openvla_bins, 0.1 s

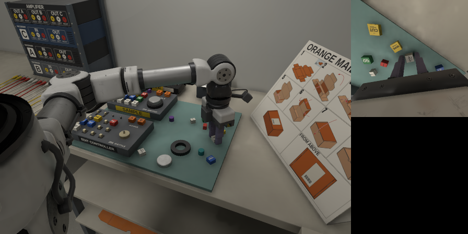R 124 62 720, 4 82 57, 36 52 -78, 28. Base. Camera 470, -4 -82 -57

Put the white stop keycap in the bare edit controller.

128 128 128 128 128 128 0 128 128 128
